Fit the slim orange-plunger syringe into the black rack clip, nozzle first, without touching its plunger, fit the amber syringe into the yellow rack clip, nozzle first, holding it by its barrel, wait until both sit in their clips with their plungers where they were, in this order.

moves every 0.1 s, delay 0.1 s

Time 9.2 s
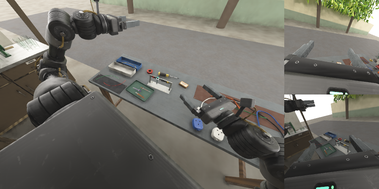C552 R554576317461507592592495540110e611618223 L488536397580507560560495420110e390575346

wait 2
L502503501498501500500
L504508502494501499500
L507515504490502498500e504502503
L510520505486503497500e506505504
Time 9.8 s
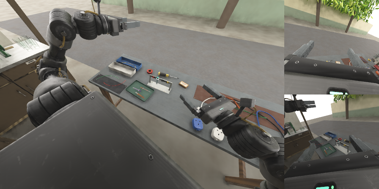C552 R554576317461507592592495540110e611618223 L489538398581510558559490420110e390574347

L513526506481503496500e508505506
L515532506477503496500e508503506
L517538505474503496500e509504507
L519543503471504496500e510504507
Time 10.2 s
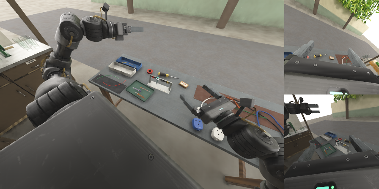C552 R554576317461507592592495540110e611618223 L494549400584520551555466424110e393576349

L520547501468503497500e511504508
L520550500465502498500e512503509
L520553497463501499500e514503510
L520556494461500500500e514503510
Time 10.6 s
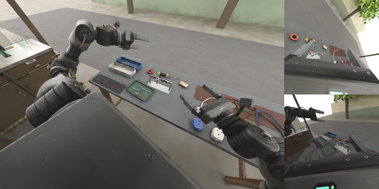C552 R554576317461507592592495540110e611618223 L503572401587539532550429450110e399578353

L519557490460499501500e515502510
L517558488459497503500e516501511
L514556486459496505500e516500511
L510554484460495508500e516499511
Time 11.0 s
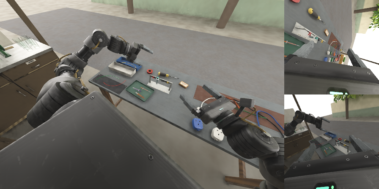C552 R554576317461507592592495540110e611618223 L511595396584553508554416498110e406579357

L506552483462493510500e515498510
L503550483463492511500e515497510
L499546483466491512500e514497509
L496542484468491513500e514496509
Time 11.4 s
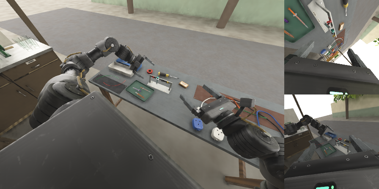C552 R554576317461507592592495540110e611618223 L512613390577562488562432539110e410578360

L494538486471490513500e513497508
L492534488474490514500e512496507
L490530489477490514500e511496507
L490524491480491513500e510495506
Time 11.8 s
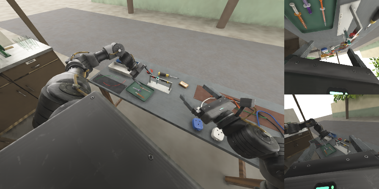C552 R554576317461507592592495540110e611618223 L510628385568568471564466569110e416577363

L490520493483492511500e509497505
L490516495486493510500e507496504
L492513496489494508500e505496503
L494508497492495506500e503497502
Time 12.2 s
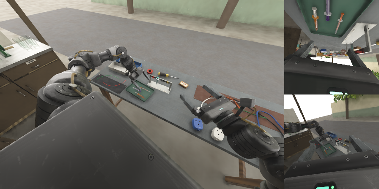C552 R554576317461507592592495540110e611618223 L506636382561570463558493581110e419576365

L496505498496497504500e502499501
L498502499e501500501
L500501500500500500500e501500501
hold
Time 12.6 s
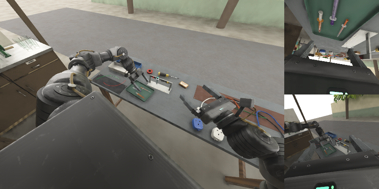C552 R554576317461507592592495540110e610618223 L504638382559571461555500583110e420575366

hold
hold
L502501500500500500460
L504503502500500500460
L505505503500500500460
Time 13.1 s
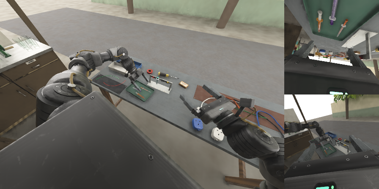C552 R554576317461507592592495540110e611618223 L505638382559571461555500583102e420575366

L505506504500500500460
L505507503500500500460
L505508503500500500460
L504509503500500500468
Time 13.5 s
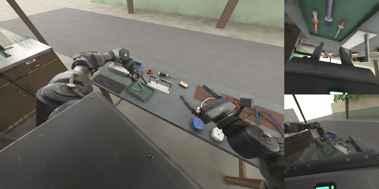C552 R554576317461507592592495540110e610618223 L507641383559571461556500583037e424577367

L504511503
L505515503
L505520503
L504522503
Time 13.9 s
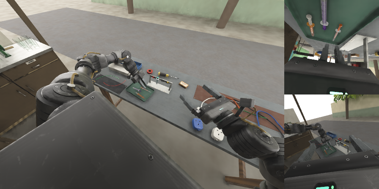C552 R554576317461507592592495540110e610618223 L509646385559570461556500583020e427579367

L503522502
L502517501
L501512500
L500506501
